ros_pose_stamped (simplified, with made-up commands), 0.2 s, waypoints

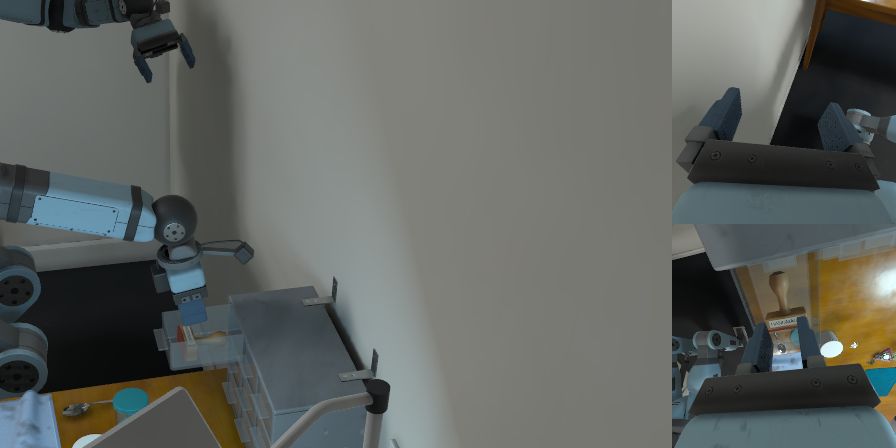R 475 -758 228, 17 0 -98, 0 -100 0, 32. L 573 24 325, 30 -75 -59, -95 -23 -19, 94. Camera 226 -2041 1175, 30 81 -51, 95 -31 8
right_pose: {position: {x: 0.4746, y: -0.7577, z: 0.2284}, orientation: {x: 0.996, y: 0.000, z: 0.087, w: 0.002}}
right_gripper: {position: 0.0319}
left_pose: {position: {x: 0.5735, y: 0.0237, z: 0.3252}, orientation: {x: 0.673, y: -0.585, z: 0.402, w: 0.209}}
left_gripper: {position: 0.0940}

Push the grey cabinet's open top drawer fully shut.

right_pose: {position: {x: 0.4372, y: -0.7584, z: 0.2294}, orientation: {x: 0.993, y: 0.000, z: 0.115, w: -0.001}}
right_gripper: {position: 0.0229}
left_pose: {position: {x: 0.5739, y: 0.0237, z: 0.3249}, orientation: {x: 0.673, y: -0.585, z: 0.401, w: 0.209}}
